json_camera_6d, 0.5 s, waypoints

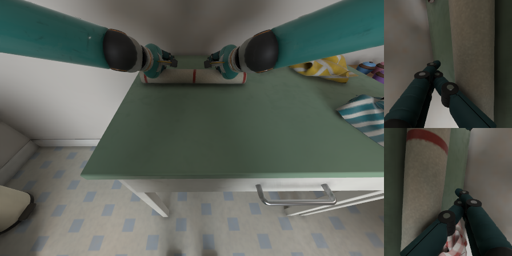R 80 -223 473, -27 -30 91, -16 -92 -35, 0, tips 0 30 138, 12 23 157, -12 24 157. L -87 -227 475, 27 -31 91, -16 92 36, 0, tips 0 -29 139, 12 -23 157, -12 -23 157. Base. Head 0 49. Camera 1042, 0 -66 -75
{"right": {"position": [0.080, -0.223, 0.473], "rotation": [-0.949, 0.241, -0.205, -0.158, -0.922, -0.353], "gripper": 0.000, "thumb": [0.000, 0.030, 0.138], "index": [0.012, 0.023, 0.157], "middle": [-0.012, 0.024, 0.157]}, "left": {"position": [-0.087, -0.227, 0.475], "rotation": [0.950, 0.240, -0.198, -0.157, 0.920, 0.358], "gripper": 0.000, "thumb": [0.000, -0.029, 0.139], "index": [0.012, -0.023, 0.157], "middle": [-0.012, -0.023, 0.157]}, "base": [0.000, 0.000, 0.000], "head": [-0.002, 0.851]}

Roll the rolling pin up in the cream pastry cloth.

{"right": {"position": [0.080, -0.240, 0.490], "rotation": [-0.948, 0.244, -0.202, -0.161, -0.921, -0.354], "gripper": 0.000, "thumb": [0.000, 0.059, 0.106], "index": [0.012, 0.007, 0.154], "middle": [-0.012, 0.014, 0.156]}, "left": {"position": [-0.088, -0.244, 0.492], "rotation": [0.950, 0.239, -0.200, -0.155, 0.919, 0.362], "gripper": 0.000, "thumb": [0.000, -0.056, 0.111], "index": [0.012, -0.014, 0.156], "middle": [-0.012, -0.010, 0.154]}, "base": [0.000, 0.000, 0.000], "head": [-0.005, 0.850]}
